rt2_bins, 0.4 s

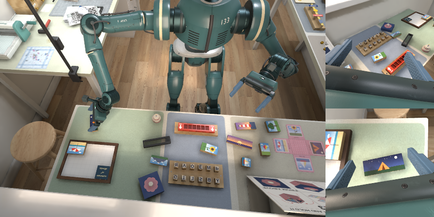R 442 -563 51, 15 -66 -74, -97 -23 0, 110. L 446 131 254, 68 -65 -34, -73 -64 -22, 110. Base. Camera 870 -164 907, -50 -4 -86, -4 100 -2

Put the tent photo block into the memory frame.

0 128 129 126 128 128 128 0 128 128 128 128 128 128 0 128 128 128
